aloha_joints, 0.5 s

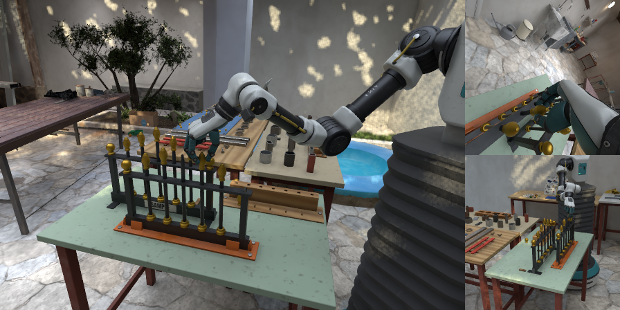R joints 32 18 87 1 -84 6, 572 -405 291, -3 -18 -98, 97 -24 1, 16, tips 15 30 124, 24 61 125, 6 61 125, -10 43 56, -22 42 51. Torso joints 444. Base. Camera 854 233 585, -48 -80 -38, -87 50 4
[0.565, 0.311, 1.519, 0.011, -1.460, 0.105, 0.16, 0.015, 0.030, 0.124, 0.024, 0.061, 0.125, 0.006, 0.061, 0.125, -0.010, 0.043, 0.056, -0.022, 0.042, 0.051, 0.444, 0.000, 0.000, 0.000]

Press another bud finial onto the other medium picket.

[0.552, 0.310, 1.499, 0.012, -1.431, 0.108, 0.01, 0.017, 0.057, 0.113, 0.021, 0.046, 0.120, 0.005, 0.048, 0.119, -0.010, 0.043, 0.056, -0.021, 0.041, 0.051, 0.443, 0.000, 0.000, 0.000]
